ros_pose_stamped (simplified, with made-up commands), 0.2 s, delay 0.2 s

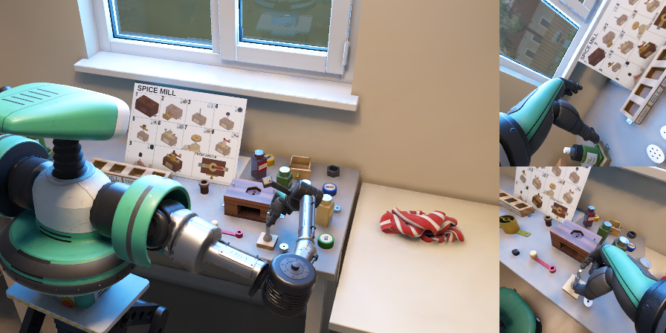R 426 -310 101, -13 40 -91, 94 34 1, 20, tips 15 22 124, 15 71 125, 7 43 74, -10 41 66, -22 39 60. L 434 418 249, 41 20 -89, -89 29 -34, 96, tips 15 12 123, 21 -106 124, 4 -106 125, -13 -107 122, -28 -104 102. Base. Camera -641 -740 1064, 75 35 -57, 42 -91 0
right_pose: {position: {x: 0.4261, y: -0.3104, z: 0.1005}, orientation: {x: -0.561, y: -0.799, z: -0.128, w: 0.174}}
right_gripper: {position: 0.0198}
right_thumb: {thumb_x: 0.0151, thumb_y: 0.0225, thumb_z: 0.1242}
right_index: {index_x: 0.0151, index_y: 0.0712, index_z: 0.1252}
right_middle: {middle_x: 0.0066, middle_y: 0.0434, middle_z: 0.0744}
right_ring: {ring_x: -0.0102, ring_y: 0.0405, ring_z: 0.0664}
right_little: {little_x: -0.0217, little_y: 0.0388, little_z: 0.0596}
left_pose: {position: {x: 0.4343, y: 0.4176, z: 0.2490}, orientation: {x: -0.593, y: 0.771, z: -0.047, w: 0.227}}
left_gripper: {position: 0.0960}
left_thumb: {thumb_x: 0.0151, thumb_y: 0.0120, thumb_z: 0.1231}
left_index: {index_x: 0.0211, index_y: -0.1057, index_z: 0.1242}
left_middle: {middle_x: 0.0040, middle_y: -0.1062, middle_z: 0.1253}
left_ring: {ring_x: -0.0125, ring_y: -0.1069, ring_z: 0.1215}
left_little: {little_x: -0.0281, little_y: -0.1044, little_z: 0.1022}
base: {forward: 0.0000, left: 0.0000, turn_left: 0.000}

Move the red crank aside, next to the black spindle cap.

right_pose: {position: {x: 0.4258, y: -0.3111, z: 0.1424}, orientation: {x: -0.561, y: -0.799, z: -0.127, w: 0.175}}
right_gripper: {position: 0.0196}
right_thumb: {thumb_x: 0.0150, thumb_y: 0.0226, thumb_z: 0.1242}
right_index: {index_x: 0.0150, index_y: 0.0714, index_z: 0.1251}
right_middle: {middle_x: 0.0066, middle_y: 0.0435, middle_z: 0.0746}
right_ring: {ring_x: -0.0103, ring_y: 0.0406, ring_z: 0.0659}
right_little: {little_x: -0.0212, little_y: 0.0393, little_z: 0.0592}
left_pose: {position: {x: 0.4343, y: 0.4177, z: 0.2490}, orientation: {x: -0.593, y: 0.771, z: -0.047, w: 0.227}}
